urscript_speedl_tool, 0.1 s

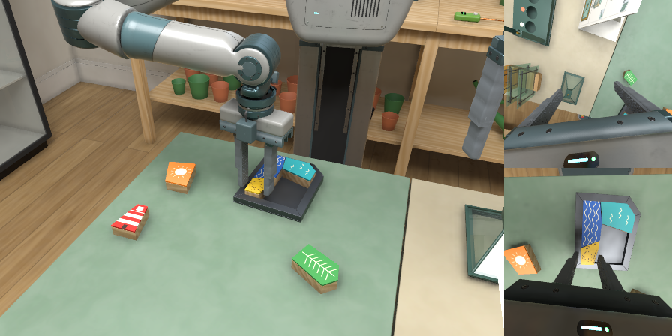R 6 529 677, 0 100 0, 87 0 -50, 47. L 332 279 435, 0 100 0, -100 0 -10, 128. Camera 564, 0 59 81, 100 0 0

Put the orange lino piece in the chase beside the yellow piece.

speedl(in_tool([-0.022, -0.086, -0.081, -0.02, -0.04, -0.27]), a=5) # right
rq_move(162) # right
speedl(in_tool([0.000, 0.000, 0.000, 0.00, 0.00, 0.00]), a=5) # left
rq_move(0) # left
